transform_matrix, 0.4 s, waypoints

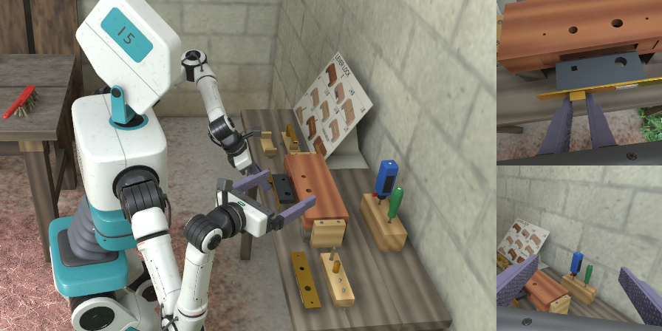R 353 -388 1180, 91 41 -7, 41 -91 6, 128. L 486 -20 890, 57 -14 -81, -23 -97 0, 22. Base. Camera -142 -1247 1944, 34 74 -58, 93 -37 7
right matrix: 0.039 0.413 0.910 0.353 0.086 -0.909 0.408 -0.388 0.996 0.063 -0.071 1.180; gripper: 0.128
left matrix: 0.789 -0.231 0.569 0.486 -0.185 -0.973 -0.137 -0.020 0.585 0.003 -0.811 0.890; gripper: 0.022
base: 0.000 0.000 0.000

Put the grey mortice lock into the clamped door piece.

right matrix: 0.038 0.414 0.910 0.353 0.086 -0.908 0.409 -0.387 0.996 0.063 -0.070 1.181
left matrix: 0.784 -0.234 0.575 0.484 -0.182 -0.972 -0.147 -0.028 0.593 0.011 -0.805 0.892; gripper: 0.000
